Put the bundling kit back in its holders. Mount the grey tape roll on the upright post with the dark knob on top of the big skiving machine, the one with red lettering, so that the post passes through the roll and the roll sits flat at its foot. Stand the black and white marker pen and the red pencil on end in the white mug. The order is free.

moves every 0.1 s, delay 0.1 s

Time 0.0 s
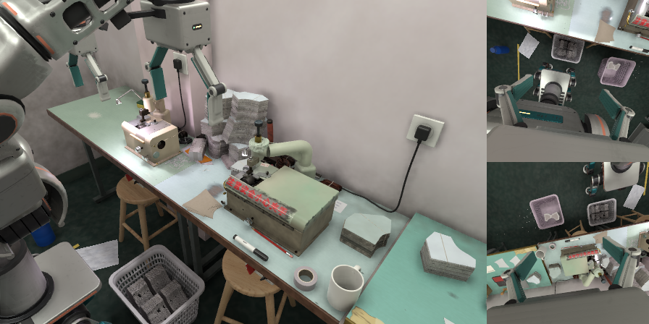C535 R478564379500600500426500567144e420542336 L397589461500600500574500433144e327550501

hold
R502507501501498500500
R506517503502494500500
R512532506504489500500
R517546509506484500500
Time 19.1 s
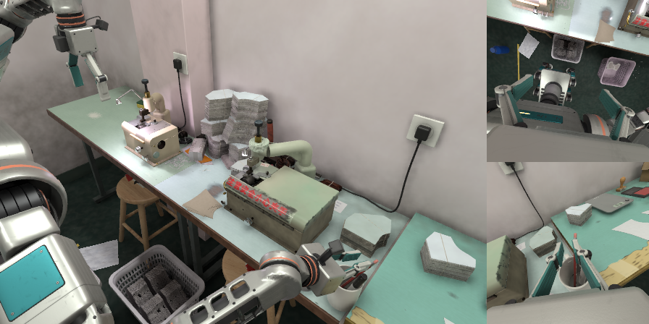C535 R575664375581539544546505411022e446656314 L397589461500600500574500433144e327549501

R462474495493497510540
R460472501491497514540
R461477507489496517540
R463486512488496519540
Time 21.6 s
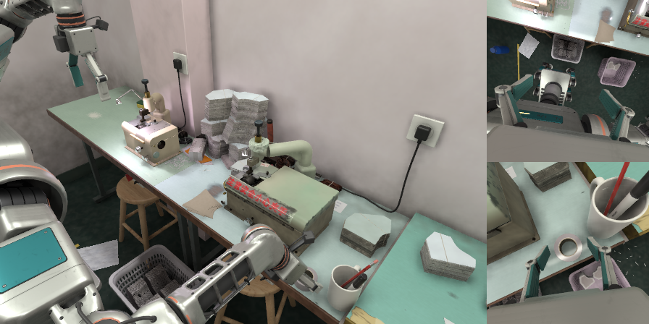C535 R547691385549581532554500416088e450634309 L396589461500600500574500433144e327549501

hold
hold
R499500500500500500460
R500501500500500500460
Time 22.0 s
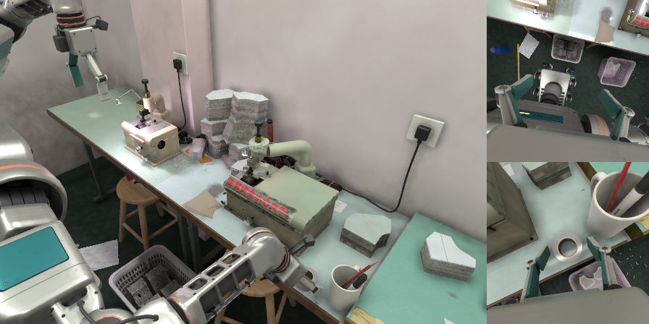C535 R547693385550581532554500416088e451634309 L396589461500600500574500433144e327549501

R500501500500500500460
R500500500500500500460
R500500500500500500490
R500500500500500500490
R500500500500500500490
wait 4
R500488501
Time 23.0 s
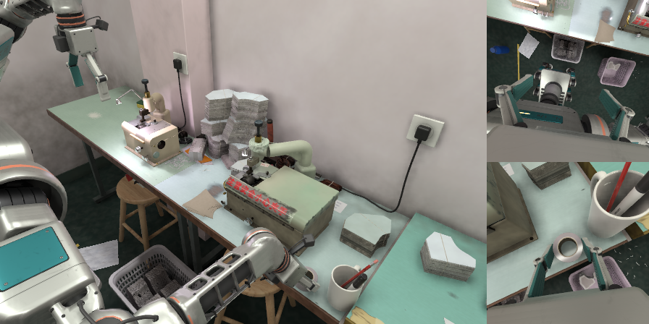C535 R547693385549581532554500416064e451634309 L397589461500600500574500433144e327549501

R500476501
R499458505
R497447509
R494440519
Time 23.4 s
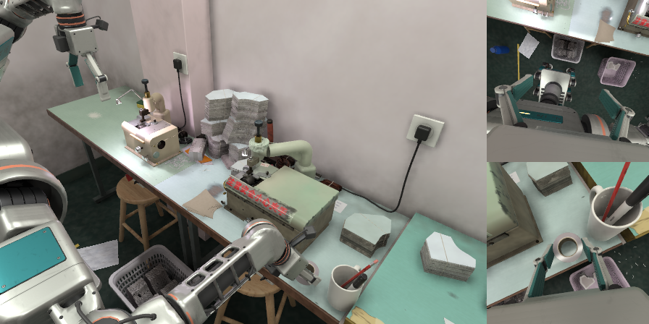C535 R547684386550581532554500416064e451633309 L396589461500600500574500433144e327549501

R491441528
R488445538
R486450544
R484454548
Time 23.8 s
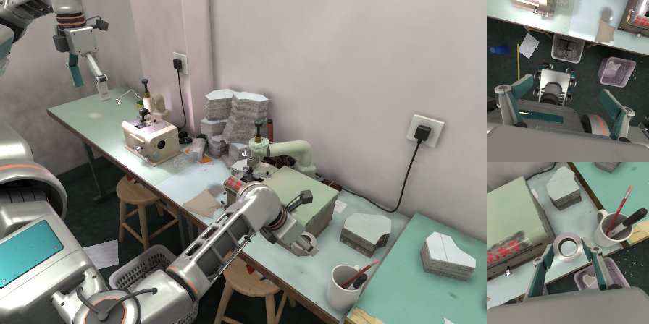C535 R543664395550581532554500416064e454625311 L397589461500600500574500433144e327549501

R484456549e516449524
R483456550e514451527
R483456550e512452530
R484456550e510454532
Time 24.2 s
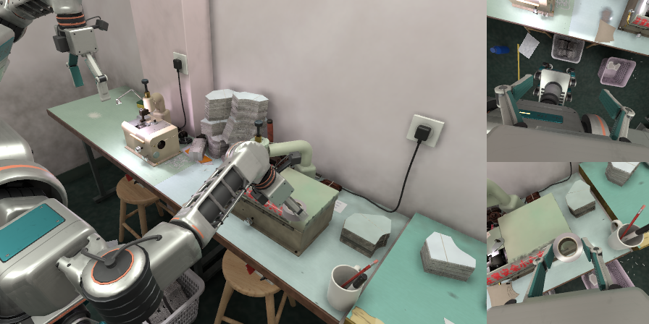C535 R537649412550581531554500416064e460607319 L397589461500600500574500433144e327550501

R484455550
R484455550
R484456550
R484456550
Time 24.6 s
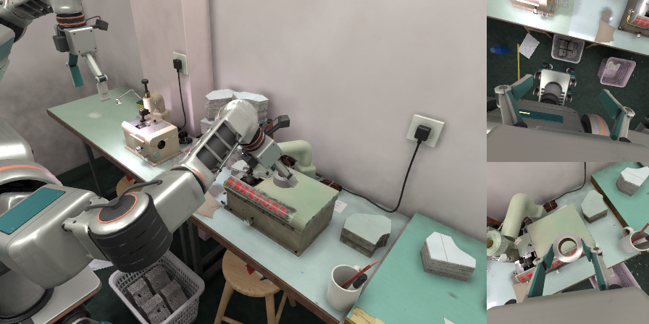C535 R532634429549581532554500416064e462591331 L396589461500600500574500433144e327550501

R484456550
R483457550
R483459551e497469546
R482464555e496472549
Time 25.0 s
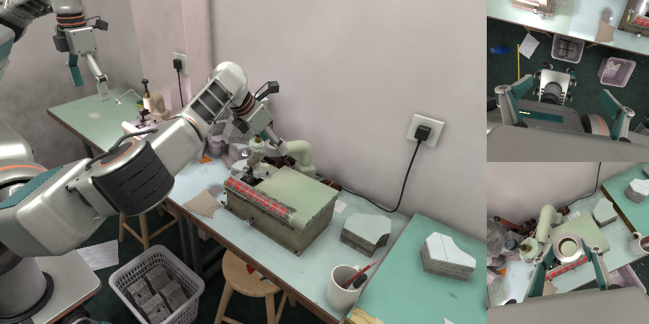C535 R526619446549581532554500416064e462577346 L396589461500600500574500433144e327550501

R481472558e496477552
R481483559e496482552
R482493556
R486500545
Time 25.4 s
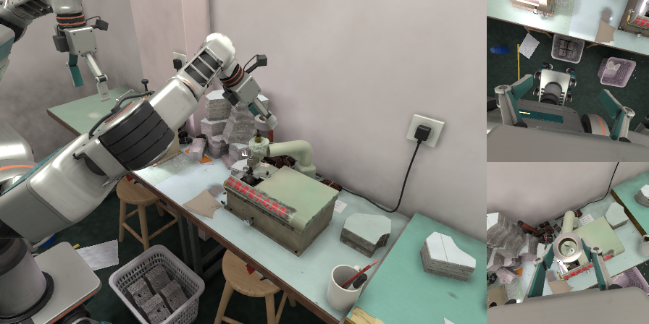C535 R519610466549581531554500416064e460568364 L396589461500600500574500433144e327550501

R490503532
R494502517
hold
hold
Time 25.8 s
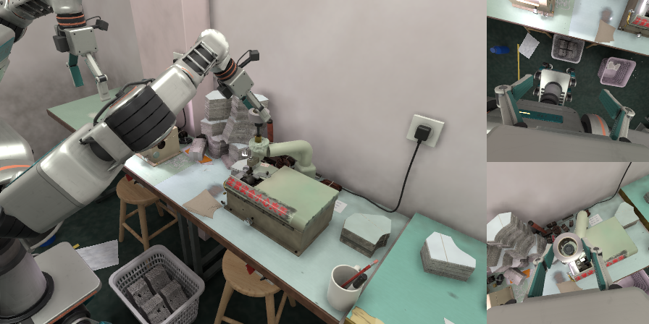C535 R515611476549581532554500416064e459566375 L396589461500600500574500433144e327550501

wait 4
R500499499
hold
hold
R500511500
R500522500
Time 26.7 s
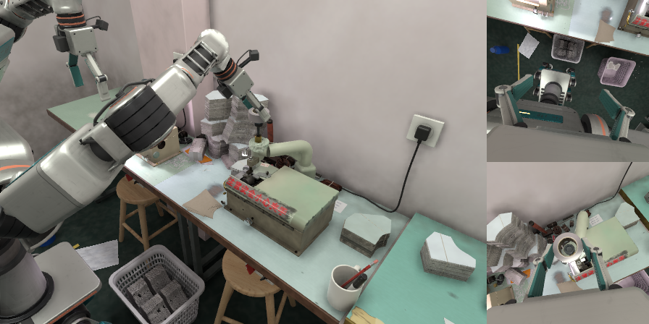C535 R515611476549581532554500416064e459566375 L397589461500600500574500433144e327550501

R501535500
R500539500
R500538500e511517497
R500534500e510516497
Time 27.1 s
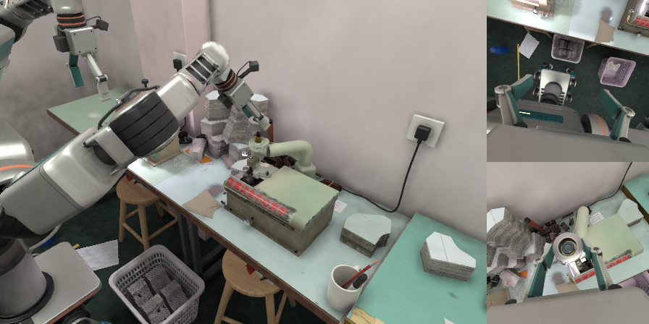C535 R515620476550581532554500416064e461569374 L397589461500600500574500433144e327550501

R500527500e508513499
R500520500e504507499
R500511500
hold
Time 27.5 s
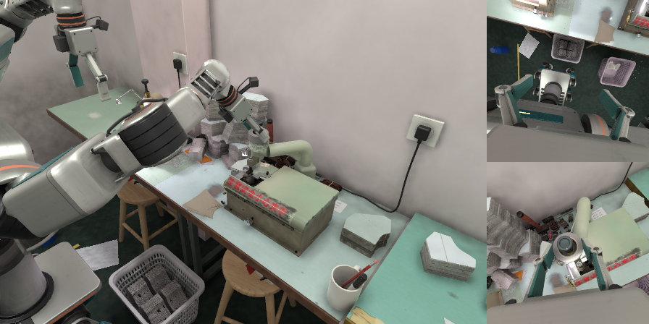C535 R515630476550581532554500416064e464573373 L397589461500600500574500433144e327550501

hold
hold
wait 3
R499501501
hold
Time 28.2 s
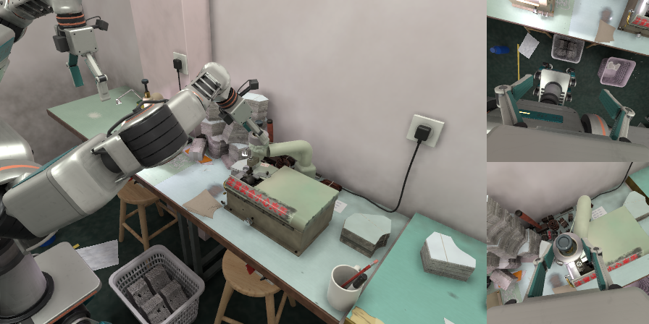C535 R515631476549581532554500416064e464573373 L397589461500600500574500433144e327550501

hold
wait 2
R501501500500500500520
hold
hold
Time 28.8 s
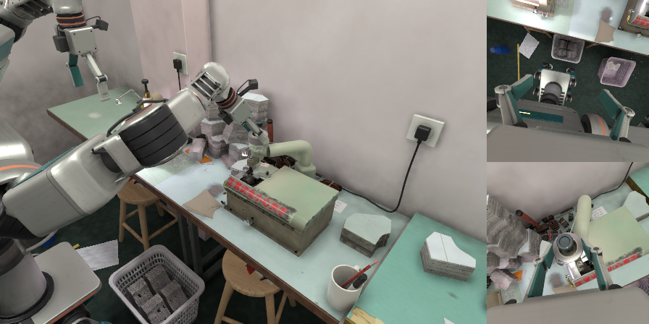C535 R515631477549581532554500416064e464573374 L396589461500600500574500433144e327550501

hold
hold
hold
hold
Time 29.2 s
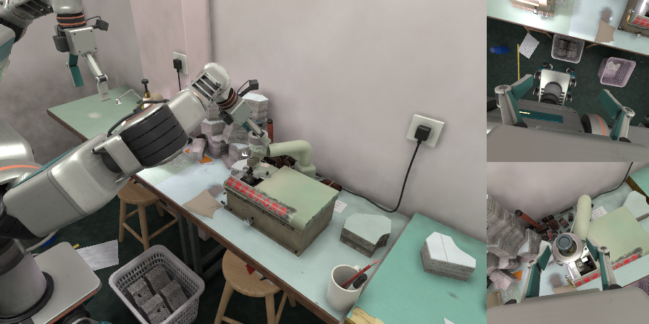C535 R515632477549581532554500416084e464574374 L396589461500600500574500433144e327550501

hold
R495493497
R489484493
R480473488
R472467483
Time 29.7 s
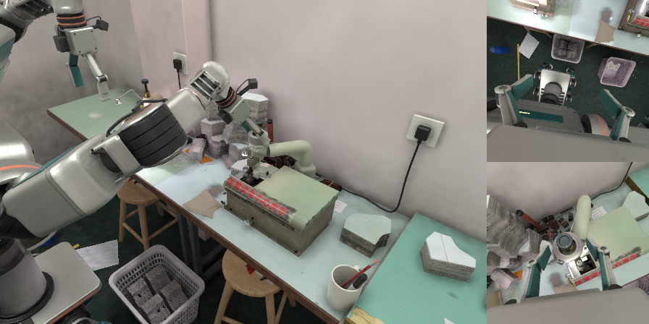C535 R514630476549581532554500416084e463572372 L397589461500600500574500433144e327550501

R464467478
R459469475e487484471
R458474474e488487472
R461478476e489490475
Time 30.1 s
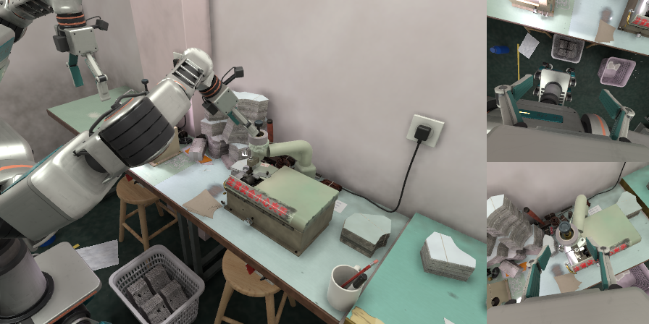C535 R503619469550580533555500416084e459566364 L396589461500600500574500433144e327550501

R469485481
R479490487
R489495493
hold
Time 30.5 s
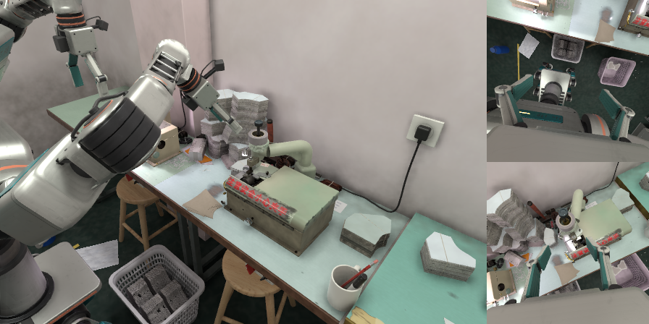C535 R492612462550580533555500416084e456564356 L396589461500600500574500433144e327550501

hold
hold
R500500500
hold
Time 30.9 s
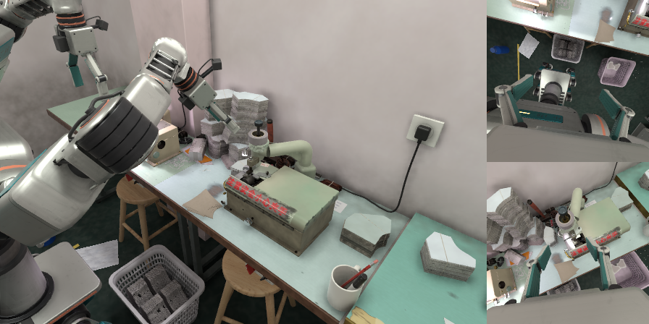C535 R491612461550581532554500416084e456563355 L397589461500600500574500433144e327550501

hold
hold
hold
hold
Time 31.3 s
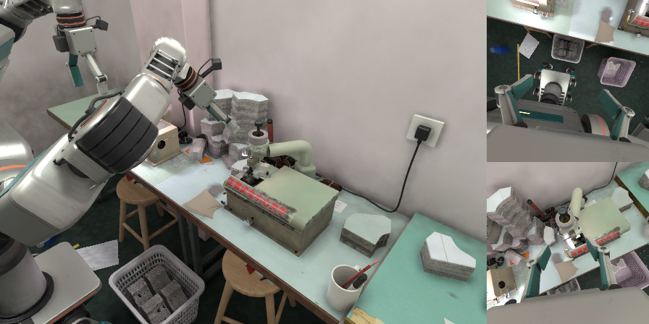C535 R491612461549581532554500416084e456563355 L396589461500600500574500433144e327550501

hold
hold
hold
hold
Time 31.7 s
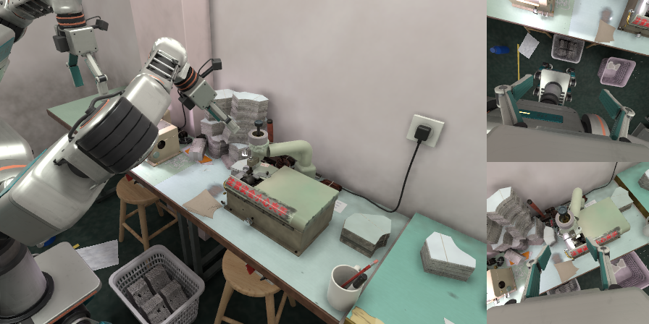C535 R491612461549581532554500416084e456563355 L397589461500600500574500433144e327550501

done
